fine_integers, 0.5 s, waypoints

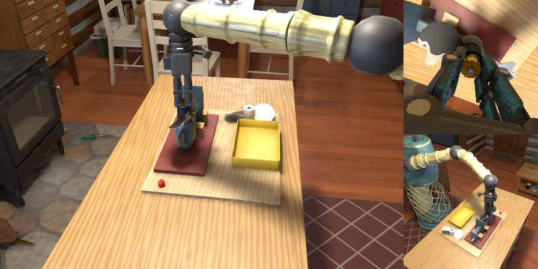R 922 -520 202, 0 0 -100, 12 99 0, 25. Camera 1005 481 720, -11 -83 -54, -99 14 -2
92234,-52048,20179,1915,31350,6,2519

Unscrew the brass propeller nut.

92193,-52041,20242,-11773,29078,102,0
